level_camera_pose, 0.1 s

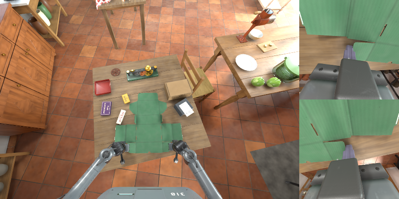R 183 970 -31, -7 100 0, 100 7 2, 0. L -190 970 -40, 7 100 0, 100 -7 3, 0. Base. Head 0 69. Camera 986, 0 93 36, 100 0 0
R546743242493600500600507502000 L452743240507600500600493503000 B500500500 E500500

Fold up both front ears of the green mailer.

R543739242474597499597526502000 L455739240526597501596474503000 E501500
